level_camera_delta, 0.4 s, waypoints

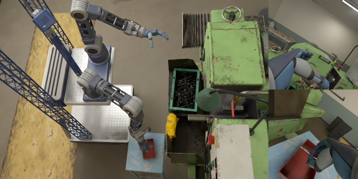R -204 2081 453, 26 97 3, 11 0 -99, 0, tips 15 29 90, 16 44 91, 6 37 57, -8 35 50. L -63 1438 932, 46 8 -88, -89 11 -45, 81, tips 13 10 103, 18 -89 104, 3 -89 105, -11 -90 102. Camera 2822, -13 91 40, 99 15 0

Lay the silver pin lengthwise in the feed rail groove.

R535356514497519468501t500502499i500497498m500500500r500500499 L500500500
